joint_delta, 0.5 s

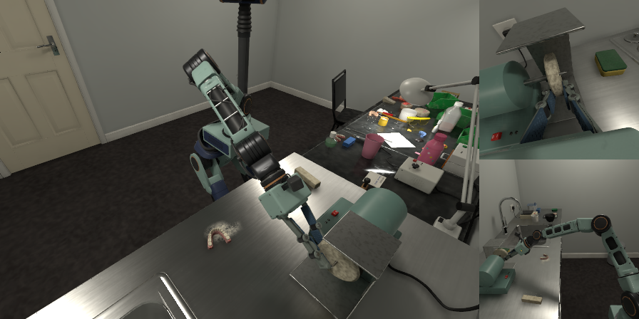R joints 72 48 55 83 -7 16 142, 703 -356 81, 84 -2 -55, -2 -100 1, 18. Torso joints 238. Camera 782 -690 550, -58 55 -60, 68 74 2

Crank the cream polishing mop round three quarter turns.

R495498492500499506504522
